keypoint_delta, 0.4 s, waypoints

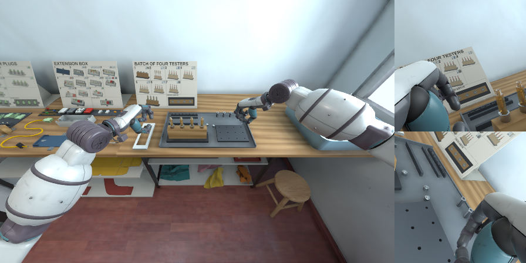R 253 480 565, -1 100 1, -64 -1 77, 0, tips 24 47 133, 28 66 136, 9 54 87. L -218 411 471, 40 80 45, -7 51 -85, 10, tips 24 -36 133, 26 -80 135, 9 -54 92. Base. Head 0 45. Camera 545, 0 71 71, 100 0 0

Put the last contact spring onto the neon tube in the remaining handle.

R433433484501499500501499500t501503499i501497498m500501497 L500500500t500500500m499500500 B500500500
